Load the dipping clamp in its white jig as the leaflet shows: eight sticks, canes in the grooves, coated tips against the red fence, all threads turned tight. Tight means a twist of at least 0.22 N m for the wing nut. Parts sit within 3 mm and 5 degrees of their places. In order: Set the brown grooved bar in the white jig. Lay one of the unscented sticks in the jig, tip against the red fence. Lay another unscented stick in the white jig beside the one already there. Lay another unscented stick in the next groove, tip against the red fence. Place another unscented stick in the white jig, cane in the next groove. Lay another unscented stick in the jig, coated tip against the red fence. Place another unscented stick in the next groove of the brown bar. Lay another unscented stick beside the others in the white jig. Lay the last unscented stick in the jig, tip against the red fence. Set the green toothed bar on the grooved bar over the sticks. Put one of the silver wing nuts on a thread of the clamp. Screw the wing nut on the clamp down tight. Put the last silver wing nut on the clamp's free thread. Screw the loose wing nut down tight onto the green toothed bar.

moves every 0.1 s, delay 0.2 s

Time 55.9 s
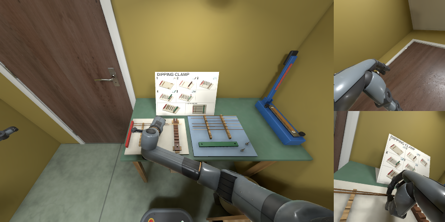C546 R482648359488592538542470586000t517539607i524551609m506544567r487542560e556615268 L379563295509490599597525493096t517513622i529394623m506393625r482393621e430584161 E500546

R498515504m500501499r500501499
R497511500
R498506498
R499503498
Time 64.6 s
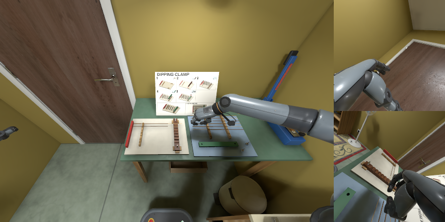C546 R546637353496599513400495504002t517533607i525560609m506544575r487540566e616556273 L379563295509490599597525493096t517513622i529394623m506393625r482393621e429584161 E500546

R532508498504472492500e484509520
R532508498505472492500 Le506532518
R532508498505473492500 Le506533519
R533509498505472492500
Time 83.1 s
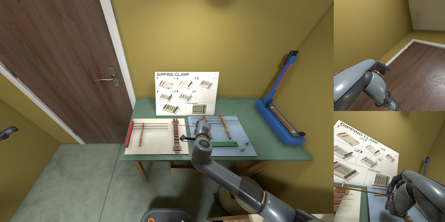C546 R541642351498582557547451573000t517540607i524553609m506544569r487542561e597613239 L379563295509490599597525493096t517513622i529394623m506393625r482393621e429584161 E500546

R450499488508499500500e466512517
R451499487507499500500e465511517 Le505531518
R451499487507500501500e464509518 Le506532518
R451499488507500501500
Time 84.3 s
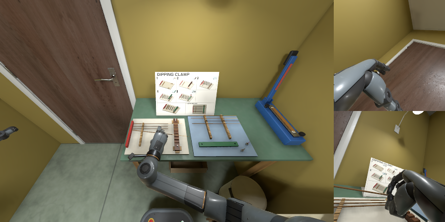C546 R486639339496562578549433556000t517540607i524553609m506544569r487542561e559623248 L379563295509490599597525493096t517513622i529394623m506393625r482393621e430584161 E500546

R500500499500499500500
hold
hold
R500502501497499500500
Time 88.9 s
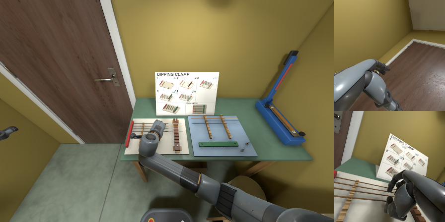C546 R485645350492592539540467586002t517533607i525559609m506544574r487540567e555620258 L379563295509490599597524493096t517513622i529394623m506393625r482393621e430584161 E500546

R553496504511504499500
R552498505508503499500
R552499506504502499500
R552501506e530490497
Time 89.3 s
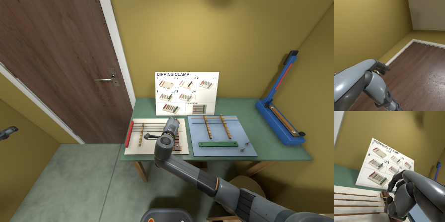C546 R505640353496584554544453576002t517533607i525559609m506544574r487540567e570621253 L379563295509490599597525493096t517513622i529394623m506393625r482393621e429584161 E500546

R552501505499501499500e530488498 Le506532518
R553501505e528488498
R553501505498501500500e525488498
R553501505498502500500e524486499
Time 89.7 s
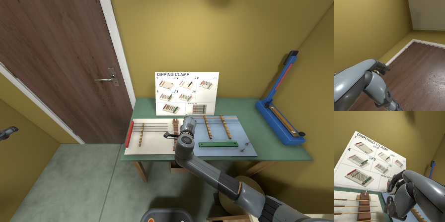C546 R528640356497583556545451574002t517533607i525559609m506544574r487540567e586617247 L379563295509490599597525493096t517513622i529394623m506393625r482393621e429584161 E500546

R552500505
R552503506497501499500
R552506506495501499500e519484505
R549510507493500500500
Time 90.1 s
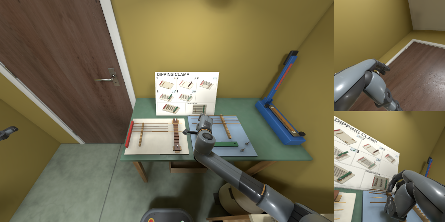C546 R550640359498584554547453575002t517533607i525559609m506544574r487540567e598611242 L379563295509490599597525493096t517513622i529394623m506393625r482393621e429584161 E500546

R545515508491500500500
R534519508492500500500
R518520507496500500500
R508517505498501499500
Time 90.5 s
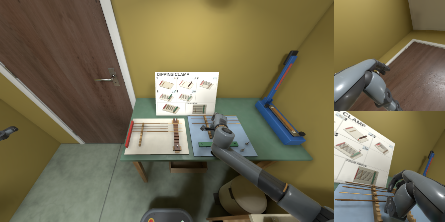C546 R571645363499589545547461579002t517533607i525559609m506544574r487540567e607604240 L379563295509490599597525493096t517513622i529394623m506393625r482393621e429584161 E500546

R502509502
R500503499500500500500
hold
hold
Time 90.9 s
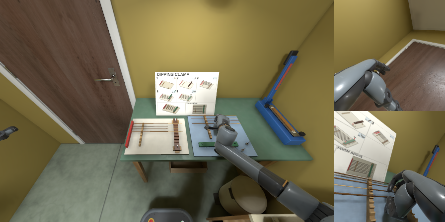C546 R577651366499591541547464581002t517533607i525559609m506544574r487540567e607604242 L379563295509490599597525493096t517513622i529394623m506393625r482393621e430584161 E500546

hold
hold
R499504500
R499508501e492503517
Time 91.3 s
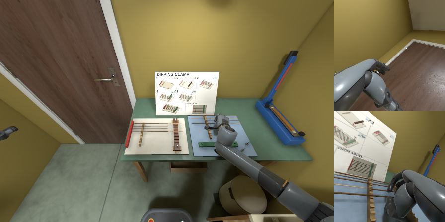C546 R576651365499591541547464581002t517533607i525559609m506544574r487540567e607604242 L379563295509490599597525493096t517513622i529394623m506393625r482393621e429584161 E500546

R499509502
R500507502
R500505501
hold
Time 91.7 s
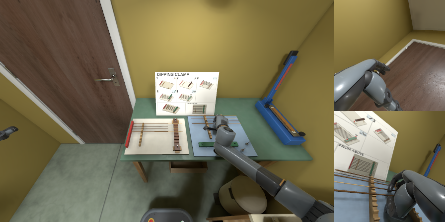C546 R576654367499591541547464581002t517533607i525559609m506544574r487540567e606604243 L379563295509490599597525493096t517513622i529394623m506393625r482393621e429584161 E500546

hold
R501501498
hold
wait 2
Rt501505501i500495500
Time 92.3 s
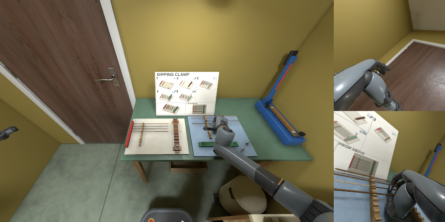C546 R576655367499591541547464581002t517533607i525559609m506544574r487540567e605605244 L379563295509490599597525493096t517513622i529394623m506393625r482393621e429584161 E500546

hold
Ri499495500
Rt500504500i500495500
Ri500496500
Rt500499499i500499499
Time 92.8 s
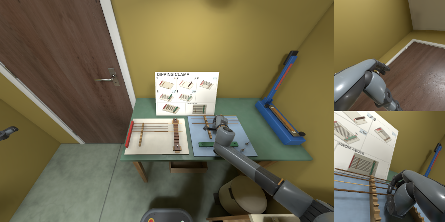C546 R576655367499591541547464581000t518538608i525554609m506544574r487540567e605605244 L379563295509490599597525493096t517513622i529394623m506393625r482393621e429584161 E500546

Rt501501498i500498498m500500499r500500499
Rt501503497i500497497m500500497r500500497
R500498498
R500492497t500503499m500500497r500500497
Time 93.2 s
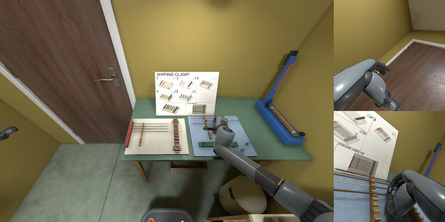C546 R576655367499591541547464581000t518539607i524552608m506544574r487540566e605605244 L379563295509490599597525493096t517513622i529394623m506393625r482393621e429584161 E500546

R499484495m500500497r500500497
R497474493t500501501i500499500m500500497r500500497
R487474489502501500500t500500501m500500497e500498509
R469483484505500500500r500501499e490508507
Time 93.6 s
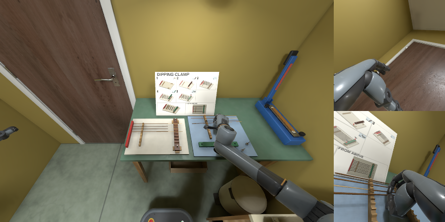C546 R576650366499591541547464581000t517540606i524552608m506544570r487540562e606604243 L379563295509490599597525493096t517513622i529394623m506393625r482393621e429584161 E500546

R457493482507500500500t501501500i500498499e481517506
R451497481508500501500m500500501e476520507
R450499481508500501500t501502499i500497498m500500501e474520508
R451500482508499500500m500501500
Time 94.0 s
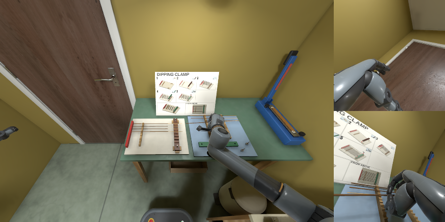C546 R562643360499588548547458578000t517540607i524552609m506544568r487541561e605606241 L379563295509490599597525493096t517513622i529394623m506393625r482393621e429584161 E500546

R451500482508499500500t501503499i500496498m500500498r500500499
R451500481508499501500i500497498m500500498e471517511
R450500481508499501500t500502499e471515512
R450500482508499501500e469513513
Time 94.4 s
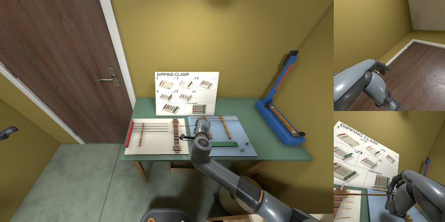C546 R540642353498581558547450572000t517540607i524552609m506544567r487541560e595613239 L379563295509490599597525493096t517513622i529394623m506393625r482393621e429584161 E500546

R451500483507500501500e467512514 Le505530518
R451499482508500501500t501501500i500498499m500500501e466511514 Le505531518
R451499482508499500500r500500501e466509514 Le506532518
R451500482508499500500m500500502e465508514 Le506532518
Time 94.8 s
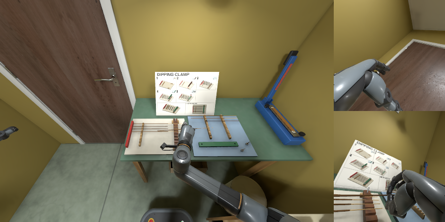C546 R519641346497574567548442566000t517540607i524552609m506544566r487541560e584619241 L379563295509490599597525493096t517513622i529394623m506393625r482393621e429584161 E500546

R452500483507499501500e464506514 Le506532518
R452500482507499501500e463504514
R459499484507499500500
R469499488505500500500
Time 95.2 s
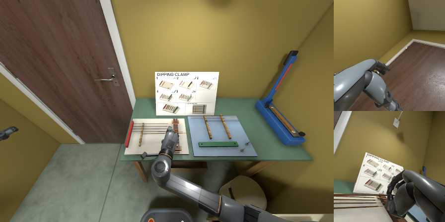C546 R498640338495566575548435559000t517540607i524552609m506544568r487541561e570623243 L379563295509490599597525493096t517513622i529394623m506393625r482393621e430584161 E500546

R481500492503500501500
R491500496
R498501498500499500500
hold
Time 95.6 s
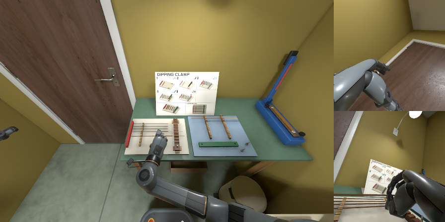C546 R486639334495560580548431554000t517540607i524552609m506544568r487541561e560624245 L379563295509490599597525493096t517513622i529394623m506393625r482393621e430584161 E500546

hold
hold
R500502501497500500500
R499504504493500501500
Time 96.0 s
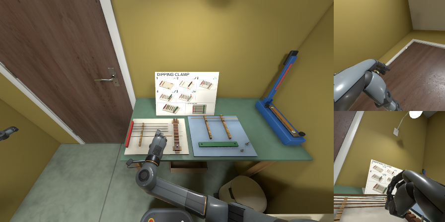C546 R486639334495560580548432555000t517540607i524552609m506544568r487541561e559624245 L379563295509490599597525493096t517513622i529394623m506393625r482393621e430584161 E500546

R498505506489500501500
R497505507486500501500
R497505508485500501500
R498506508485500501500
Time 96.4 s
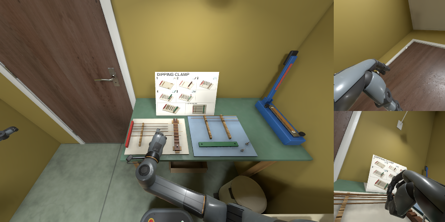C546 R485641336494570572548439563000t517540607i524552609m506544568r487541561e557624244 L379563295509490599597525493096t517513622i529394623m506393625r482393621e429584161 E500546

R498507508486500501500
R498507509486500501500
R498506509486500501500e483495516
R497506508486500501500e486493522
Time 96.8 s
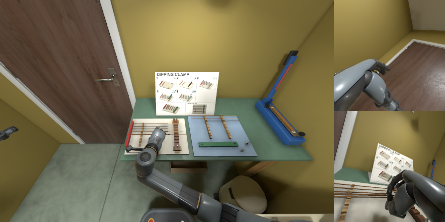C546 R484644340493584554549455575000t517540607i524552609m506544568r487541561e552624244 L379563295509490599597525493096t517513622i529394623m506393625r482393621e430584161 E500546

R497511509488500501500i500497498e491492528 Le505532518
R497516511492500501500t501502499i500496497m500500499e495491530 Le505533518
R498517510t501503499r500500499e498491528 Le506533519
R498515507499500500500m500500498r500501498e497492521
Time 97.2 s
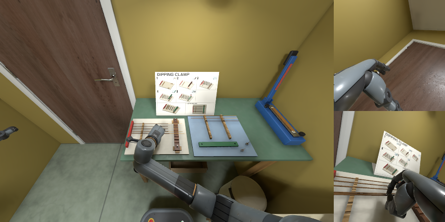C546 R482649344492592537550471582000t517540607i524552609m506544568r487541561e548622250 L379563295509490599597524493096t517513622i529394623m506393625r482393621e430584161 E500546

R498513503t501502500
R497510499t501501500i500497498
R497506498m500500501r500499501
Rr500499502
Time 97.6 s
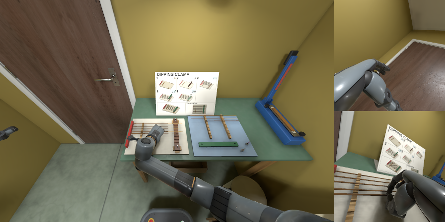C546 R481655347492593536550473582000t517540607i524552609m506544566r487542559e548621255 L379563295509490599597525493096t517513622i529394623m506393625r482393621e429584161 E500546

Rt500501500m500500502
R500501499
hold
hold
Ri500498499
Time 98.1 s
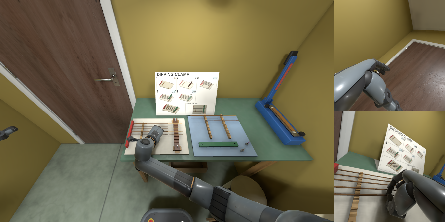C546 R480656347492593536550473582000t517540607i524552609m506544568r487541561e547621255 L379563295509490599597525493096t517513622i529394623m506393625r482393621e429584161 E500546

Ri500499500
Rt500499500i500501500
Rt500498500i500502500
Rt500497500i500502500
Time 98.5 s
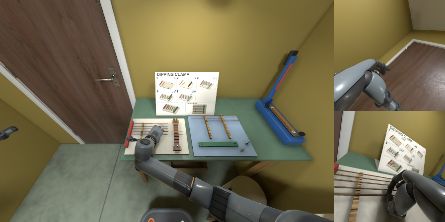C546 R480656347492593536550473582000t517540607i524552609m506544568r487541561e547621256 L379563295509490599597525493096t517513622i529394623m506393625r482393621e429584161 E500546

Rt500497500i500503500
Rt500495500i501506500m500500501r500500501
Rm500500503r500499503
Rm500500505r500499504
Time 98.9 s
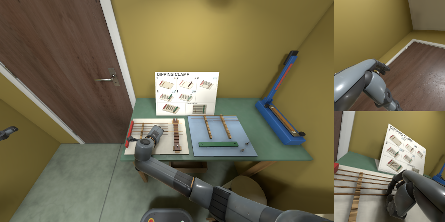C546 R480656347492593536550473582000t517537607i525554609m506544568r487541561e547621255 L379563295509490599597525493096t517513622i529394623m506393625r482393621e430584161 E500546

Rr500499504
R501500498m500500503r500500503
R501499498
R501499498m500500501
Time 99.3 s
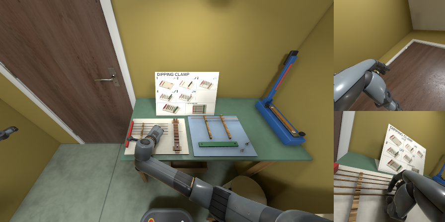C546 R480656347492593536550473582002t517533607i525560609m506544573r487540565e547621255 L379563295509490599597525493096t517513622i529394623m506393625r482393621e429584161 E500546

R501497498
R501495496
R501488494
R503481493500499500500
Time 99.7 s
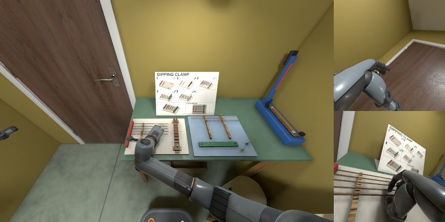C546 R480655347492593536550473582002t517533607i525560609m506544574r487540566e548621255 L379563295509490599597525493096t517513622i529394623m506393625r482393621e429584161 E500546

R509475496500493499500e513497511
R516473500499487497500e528496515 Le506532518
R525480503499480495500e540495513 Le506533518
R531489504498474494500e549493508
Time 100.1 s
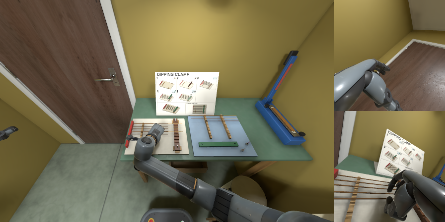C546 R482647345490593535546473584002t517533607i525560609m506544575r487540566e551621255 L379563295509490599597524493096t517513622i529394623m506393625r482393621e430584161 E500546

R534493504498471494500e554488507 Le507533519
R533493504499472495500e553483509
R532493504499472495500e551477512
R532493504498471494500e550469515
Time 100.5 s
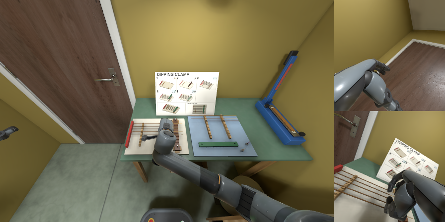C546 R494641346487595529511473596002t517533607i525560609m506544575r487540566e572619256 L379563295510490599597525493096t517513622i529394623m506393625r482393621e429584161 E500546

R532493505498472494500e548462518
R533494505499472494500
R533495505499471494500
R533495505499471494500
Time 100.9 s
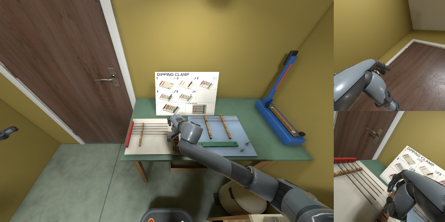C546 R508638349485597520468476592002t517533607i525560609m506544575r487540566e596607259 L379563295509490599597525493096t517513622i529394623m506393625r482393621e429584161 E500546

R533496506499472494500
R534498507499472493500
R534499507500473493500
R534499508501473493500
